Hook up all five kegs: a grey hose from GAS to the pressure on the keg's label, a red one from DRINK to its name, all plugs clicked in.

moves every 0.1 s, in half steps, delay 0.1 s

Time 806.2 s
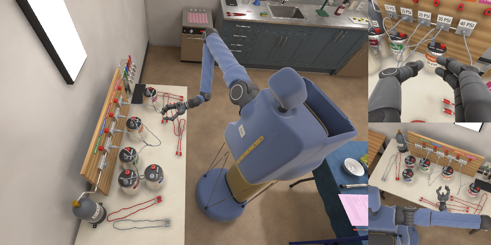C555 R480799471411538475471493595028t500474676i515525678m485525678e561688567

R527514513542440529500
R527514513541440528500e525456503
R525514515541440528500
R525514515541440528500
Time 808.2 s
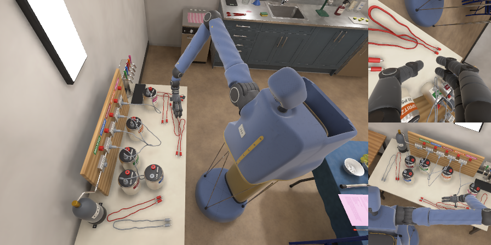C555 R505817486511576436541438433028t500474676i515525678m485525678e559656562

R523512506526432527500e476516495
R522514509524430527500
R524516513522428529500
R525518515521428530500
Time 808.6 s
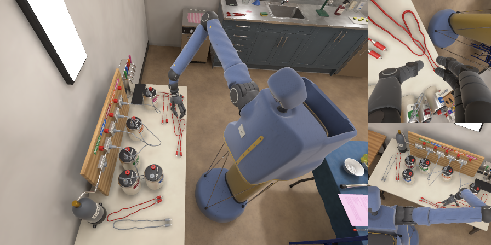C555 R509820489520588456577458451028t500474676i515525678m485525678e554657561

R524520513518426530500
R522520515514426529500
R521520516511424528500
R521522516509424530500
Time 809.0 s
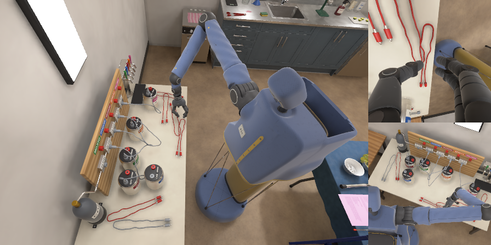C555 R513825493517596478598481496028t500474676i515525678m485525678e551658560

R520522514508424528500
R518520513507422527500
R518520513507420527500
R517520512508420526500
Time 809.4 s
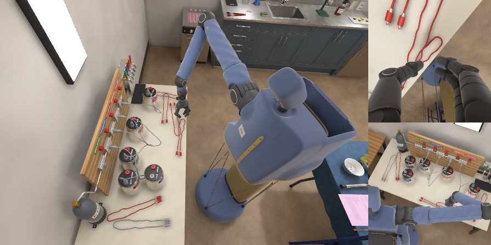C555 R517831497504600492582501557028t500474676i515525678m485525678e549657559

R515520513507420524500
R515520510505422523500
R515518510505426523500
R514516509507426521500
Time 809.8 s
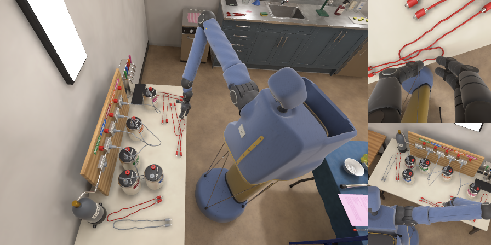C555 R519836500491599495537508593028t500474676i515525678m485525678e549656559

R513514510507426521500
R510508507505446517500
R507502504503474509500
R503498500
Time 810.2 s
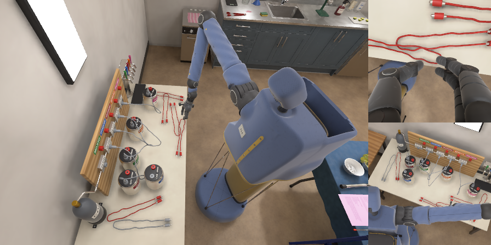C555 R521839502481598493492506600028t500474676i515525678m485525678e549655559

hold
hold
R501498510500502500500
R500498531501504499500
R499500554501504496500
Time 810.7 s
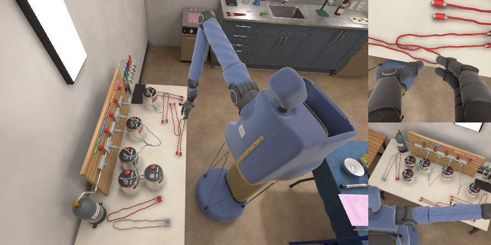C555 R521839502481598493491505599028t500474676i515525678m485525678e549655559

R499500571502506493500
R497500586502508493500
R497500600503508492500
R498500610503508492500e490480490
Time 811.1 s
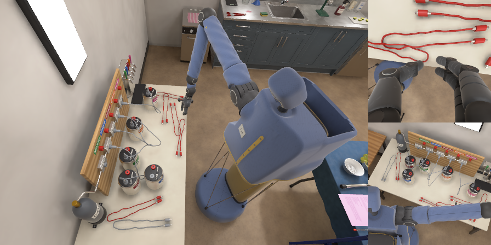C555 R520839517484599495496505600028t500474676i515525678m485525678e549650557

R497500612503508492500
R497500612503510492500
R498502610503510492500
R497506603503508492500
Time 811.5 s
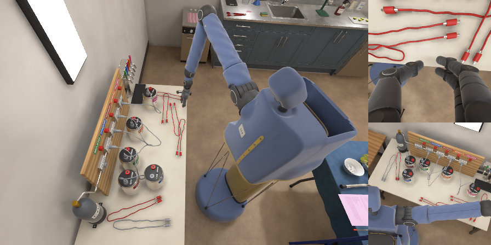C555 R519840539490599497502504600028t500474676i515525678m485525678e548645555

R497508592503508492500
R497514578504508493500
R498518566503508494500
R499526548503506494500
